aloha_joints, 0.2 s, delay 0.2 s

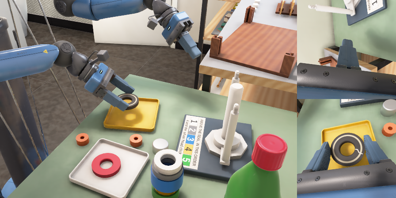R joints -56 -22 105 -49 -54 -111, 374 -21 910, 79 9 -60, 11 -99 0, 72. L joints -1 -5 109 31 -57 53, 555 107 1021, 70 -45 -56, -47 30 -83, 0. Torso joints 806. Base. Camera 644 -693 1418, -23 78 -58, 96 28 -1
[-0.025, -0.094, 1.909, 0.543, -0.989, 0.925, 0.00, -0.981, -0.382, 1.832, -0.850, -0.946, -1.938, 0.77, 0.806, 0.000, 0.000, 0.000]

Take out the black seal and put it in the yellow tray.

[-0.025, -0.094, 1.909, 0.543, -0.990, 0.925, 0.00, -0.969, -0.370, 1.797, -0.853, -0.922, -1.928, 0.71, 0.806, 0.000, 0.000, 0.000]
